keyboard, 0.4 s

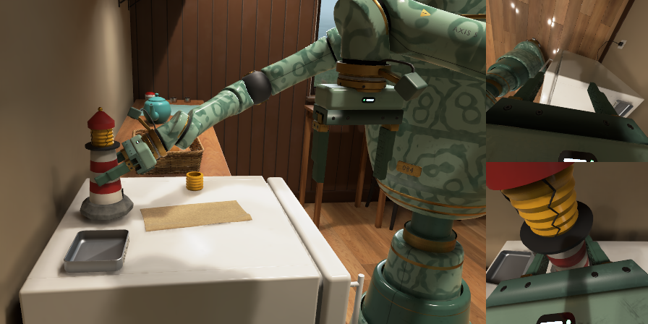R -308 321 886, -83 44 -34, -38 -2 92, 63. L 160 187 565, 0 100 1, -97 0 -23, 85. Base. Camera 421, 1 30 95, 100 -4 0

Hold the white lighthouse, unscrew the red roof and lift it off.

R> d88 r7 s28 q14 x10 L> a28 r22 w53
